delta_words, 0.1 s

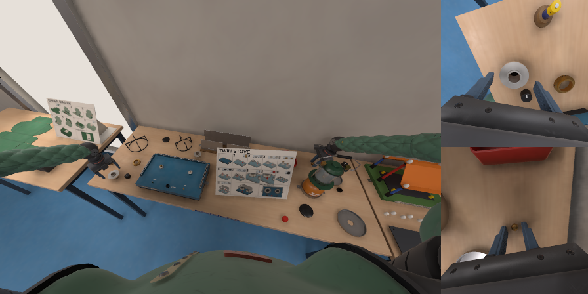R 647 843 585, -24 97 1, 3 0 100, 30. L -686 797 487, 1 100 1, 64 -1 76, 84. Base. Head -4 49. Camera 858, 0 75 66, 100 0 0

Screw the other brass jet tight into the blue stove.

R right 0 tipaway 0 close 30 L right 0 B500500500
